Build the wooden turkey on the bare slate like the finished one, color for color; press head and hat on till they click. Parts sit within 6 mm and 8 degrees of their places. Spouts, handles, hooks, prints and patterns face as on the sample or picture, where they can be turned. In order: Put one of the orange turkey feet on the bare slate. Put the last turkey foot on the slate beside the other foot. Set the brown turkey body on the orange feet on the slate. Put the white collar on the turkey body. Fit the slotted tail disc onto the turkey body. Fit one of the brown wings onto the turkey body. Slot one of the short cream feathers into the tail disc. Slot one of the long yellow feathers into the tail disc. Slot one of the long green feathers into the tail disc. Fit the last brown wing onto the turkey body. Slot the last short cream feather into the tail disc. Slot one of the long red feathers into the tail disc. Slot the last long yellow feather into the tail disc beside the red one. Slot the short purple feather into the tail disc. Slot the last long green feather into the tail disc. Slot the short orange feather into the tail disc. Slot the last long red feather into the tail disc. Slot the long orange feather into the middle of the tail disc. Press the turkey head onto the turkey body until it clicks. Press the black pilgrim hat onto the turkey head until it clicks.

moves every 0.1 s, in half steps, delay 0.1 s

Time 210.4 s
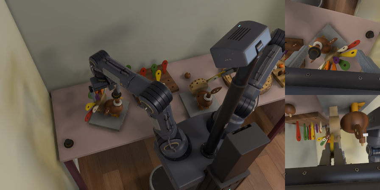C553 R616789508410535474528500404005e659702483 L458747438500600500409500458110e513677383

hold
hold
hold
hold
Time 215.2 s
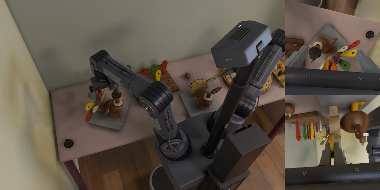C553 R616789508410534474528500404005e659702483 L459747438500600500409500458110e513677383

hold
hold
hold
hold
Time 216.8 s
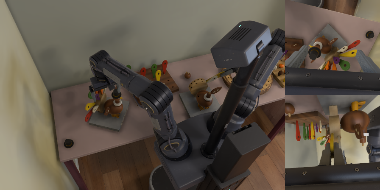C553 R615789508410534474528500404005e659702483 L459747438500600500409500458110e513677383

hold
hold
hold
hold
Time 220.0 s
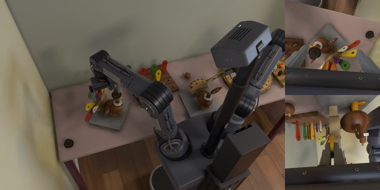C553 R615789508410534474528500404005e659702483 L459747438500600500409500458110e513677383

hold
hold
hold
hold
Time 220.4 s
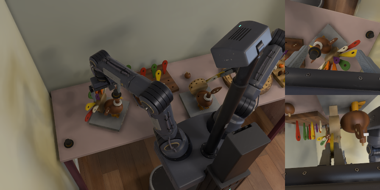C553 R615789508410534474528500404005e659702483 L459747438500600500409500458110e513677383

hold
R491508495
R497510497499500502500
R503512499499500504500
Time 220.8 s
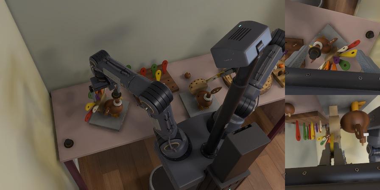C553 R616789508409533474527500404005e660703483 L459747438500600500409500458110e513677383

R506512500499498504500
R506508500
R507506498500500500510
R505504498
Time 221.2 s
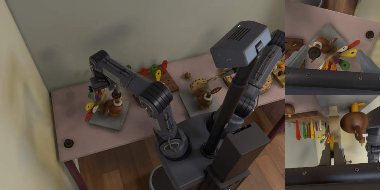C553 R617791509408530473528500404005e661706485 L458747438500600500409500458110e513677383

hold
hold
hold
hold
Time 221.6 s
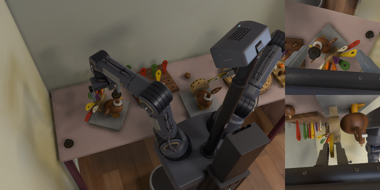C553 R618791509409530473528500404015e661706485 L458747438500600500409500458110e513677383

R501498498
R508496501
R521492505
R541484510
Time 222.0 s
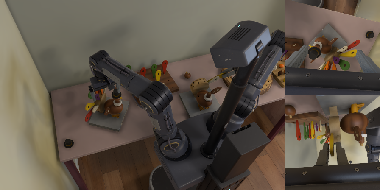C553 R620791509409530473528500404015e662706485 L458747438500600500409500458110e513677383

R555476513500500500508
R553464512501500498500
R539456509501500496500
R508458507502498494500
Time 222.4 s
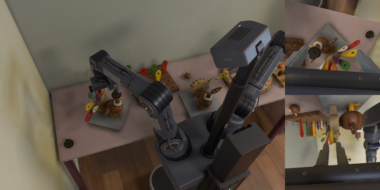C553 R630783512409532474528500404015e663704482 L459747438500600500409500458110e513677383

R479464505503498491500
R445474506506498483500
R422486511507498479500
R408494514509496475500
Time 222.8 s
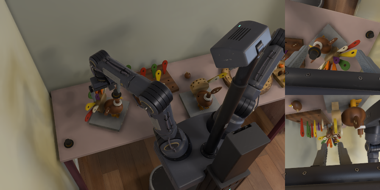C553 R620778515414543473529500404023e656696477 L459747438500600500409500458110e513677383

R404502515509496474500
R403504517509496474500
R401504516509496474500
R401504516511498474500
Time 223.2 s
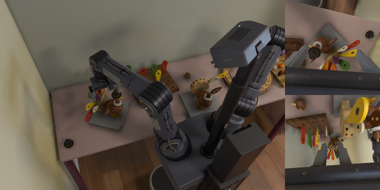C553 R598779519426561474533500406023e648691475 L458747438500600500409500458110e513677383

R403504517511498474500
R405502518509496474500
R403502517509496474500
R406504516509498475500
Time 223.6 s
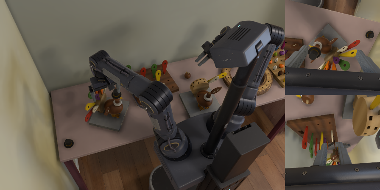C553 R577780523441577477536499407023e639690478 L458747438500600500409500458110e513677383

R407504516509498475500
R404502519509496474500e423504526
R404502519511496474500e411508524
R405502518510498476500
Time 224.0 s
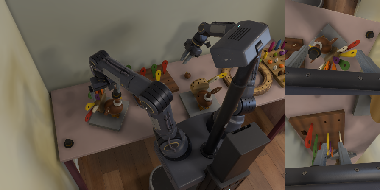C553 R555781528458589481538498408023e623691485 L458747438500600500409500458110e513677383

R406502516509498475500
R405502518509496474500
R407504518509496474500
R416506515508498477500
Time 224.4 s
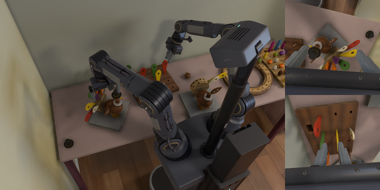C553 R537782532474595485540497408023e606696488 L458747438500600500409500458110e513677383

R423508513509498480500
R446514509507498486500
R465520503503498491500
R487520502
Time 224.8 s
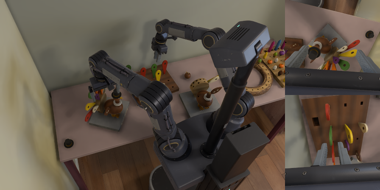C553 R521785534489599490541495409023e585707490 L458747438500600500409500458110e513677383

R496518499
R501512498
hold
hold
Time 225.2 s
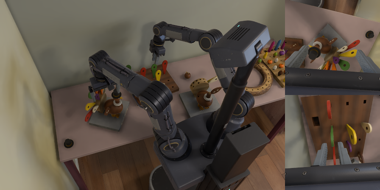C553 R520788534489599490541495409023e583708490 L458747438500600500409500458110e513677383

hold
hold
hold
R504498499
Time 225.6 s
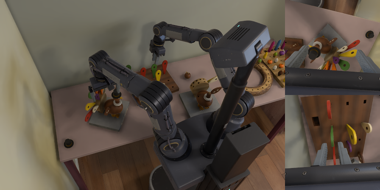C553 R520788534489599490541495409023e584708490 L458747438500600500409500458110e513677383

hold
R504498499
hold
hold
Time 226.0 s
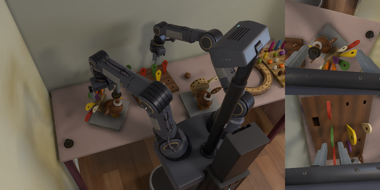C553 R521788534489599490541495409023e584708490 L458747438500600500409500458110e513677383

hold
hold
hold
hold
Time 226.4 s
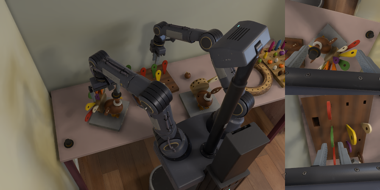C553 R521788534489599490541495409023e584708490 L458747438500600500409500458110e513677383

hold
hold
hold
hold
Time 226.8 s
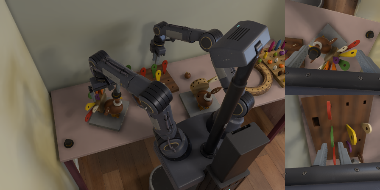C553 R521788534489599490541495409023e584708490 L458747438500600500409500458110e513677383

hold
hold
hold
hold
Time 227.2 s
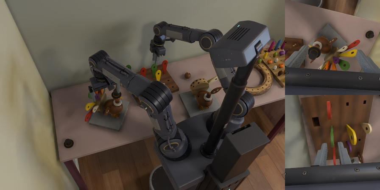C553 R521788534489599490541495409023e584708490 L458747438500600500409500458110e513677383

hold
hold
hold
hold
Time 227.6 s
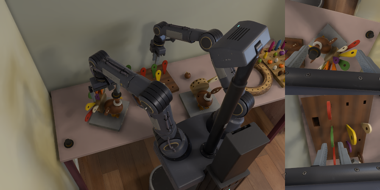C553 R521788534489599490541495409023e584708490 L458747438500600500409500458110e513677383

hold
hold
R501506496504500501500
R503514492
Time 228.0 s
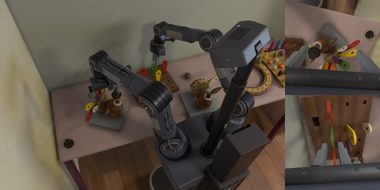C553 R520789534489599491541496409023e584707490 L458747438500600500409500458110e513677383

R501522490506500502500
R500532489506500502500
R499538491
R498540495
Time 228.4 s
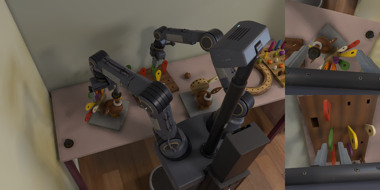C553 R520795532488599494541500409023e583707490 L458747438500600500409500458110e513677383

R499528497
R499518497
hold
R503502499
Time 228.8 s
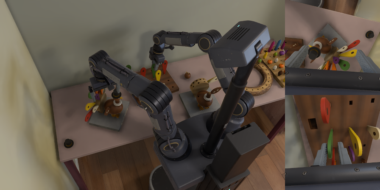C553 R519800532488599494541499409023e582709491 L458747438500600500409500458110e513677383

R503498499502498501476
hold
hold
hold
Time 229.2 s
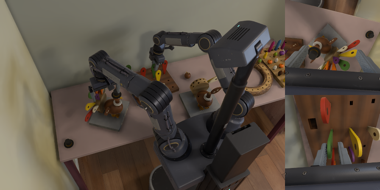C553 R519800532488599495542500409021e582709490 L458747438500600500409500458110e513677383

hold
hold
R503496499
R503488499
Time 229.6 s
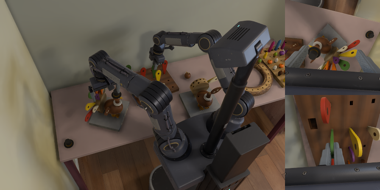C553 R519800532488599495542500409005e582709490 L458747438500600500409500458110e513677383

R503472499
R503448499
R505426498
R517410495499502504500
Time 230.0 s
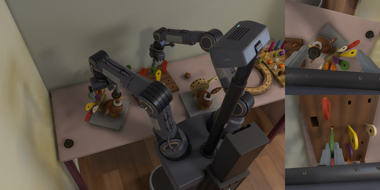C553 R520790532488599495542500409005e585705488 L458747438500600500409500458110e513677383

R534402493497502509500
R560414487493502513500
R578426483493504519500e590444474
R590444479493504521500
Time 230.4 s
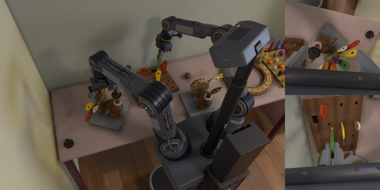C553 R531771529477597492539502408005e601693483 L458747438500600500409500458110e513677383

R595458478493504521500
R601466478490504522500
R601476478490502522500
R603484479492502523500
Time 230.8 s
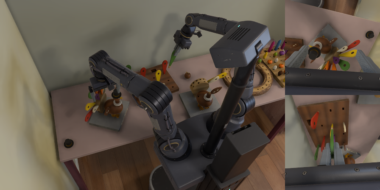C553 R553763525461591487536502407005e624686475 L458747438500600500409500458110e513677383

R602488476492504523500
R603492477491504520500
R605496478491502520500
R603498477491502520500
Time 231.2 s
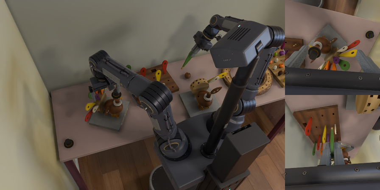C553 R575762520446582483533503406005e639683465 L458747438500600500409500458110e513677383

R606500476490504522500
R602502476490504522500
R603506477490502522500
R601512478491502520500
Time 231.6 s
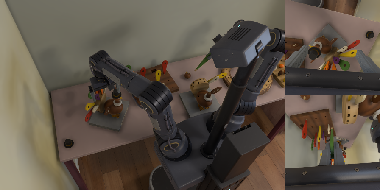C553 R598762515432570480530502405005e645683459 L458747438500600500409500458110e513677383

R601518478491502520500
R586522477493502519500
R567526479494502517500
R536528483494500511500
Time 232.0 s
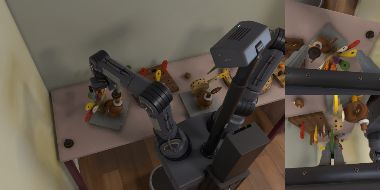C553 R617767510422558478528501404005e647685463 L458747438500600500409500458110e513677383

R505528487496500505500
R488526487
R482518490
R489508494
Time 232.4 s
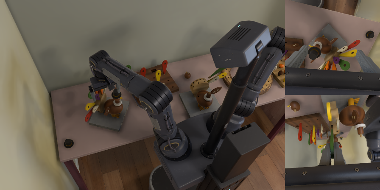C553 R616773508420556477528500404005e648686466 L458747438500600500409500458110e513677383

hold
hold
hold
hold
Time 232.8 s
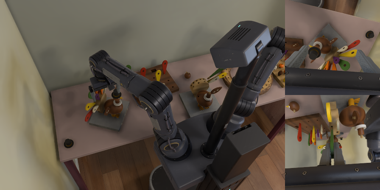C553 R616773508420556477528500404005e648686466 L458747438500600500409500458110e513677383

R499498497
hold
hold
hold
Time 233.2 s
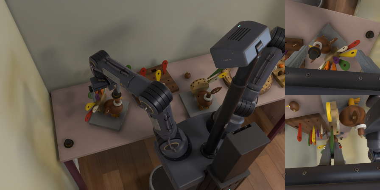C553 R615773508420556477528500404005e648686466 L458747438500600500409500458110e513677383

hold
hold
hold
hold
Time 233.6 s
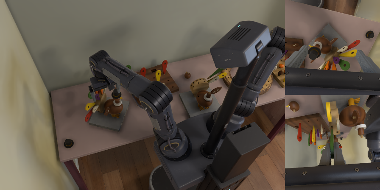C553 R615773508420556477528500404005e648686466 L458747438500600500409500458110e513677383

hold
R498500499
R494502498503498497500
R492504497
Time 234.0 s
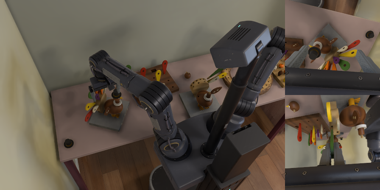C553 R615773508421557477528500404005e648686466 L458747438500600500409500458110e513677383

R493504495501500498500
R491506495
R491504495501500498500
R491502495
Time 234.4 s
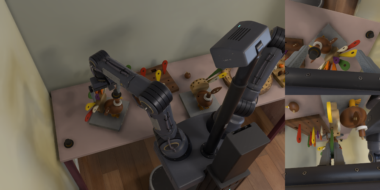C553 R613775507422558477528500404005e647686466 L458747438500600500409500458110e513677383

R491498495501500498500
R489498494
R489502494
R491508495501500498500
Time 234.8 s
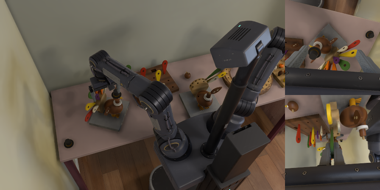C553 R611774507422558477528500404005e647685465 L458747438500600500409500458110e513677383

R491510495
R489512494
R489512494
R489514494
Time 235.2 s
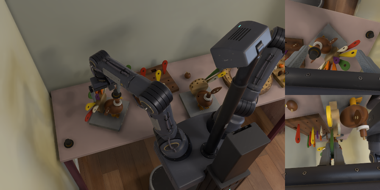C553 R610775506422558477528500404005e647686465 L459747438500600500409500458110e513677383

R487514493
R487516493
R489514494
hold
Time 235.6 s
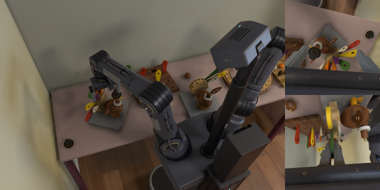C553 R608777506422558477528500404005e647686466 L459747438500600500409500458110e513677383

R501500498501500498500
hold
hold
hold
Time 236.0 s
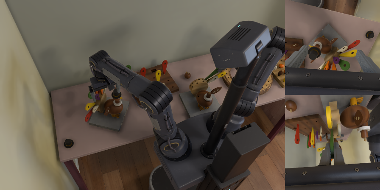C553 R608777506422558477528500404005e647686466 L458747438500600500409500458110e513677383

hold
hold
hold
hold
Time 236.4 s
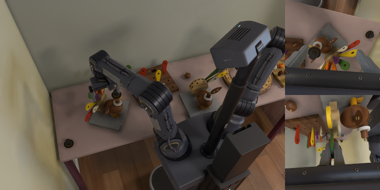C553 R608777506422558477528500404005e647686466 L458747438500600500409500458110e513677383

hold
hold
hold
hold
